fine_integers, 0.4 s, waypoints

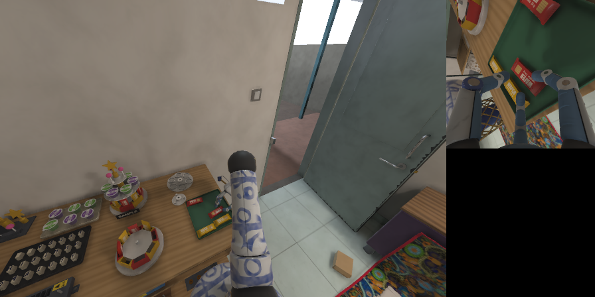R 481 -136 54, -6 70 -71, 5 -71 -70, 44, tips 0 -30 147, 26 15 146, -26 15 146. Base. Camera 34 107 772, 72 -42 -56, -50 -87 1
48121,-13567,5370,-23587,-887,519,4394,0,-2976,14662,2630,1510,14635,-2588,1479,14631,0,0,0

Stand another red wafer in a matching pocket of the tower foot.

48188,-13344,2521,-23489,-1426,690,4374,0,-2943,14646,2637,1519,14630,-2595,1487,14625,10,-4,-3
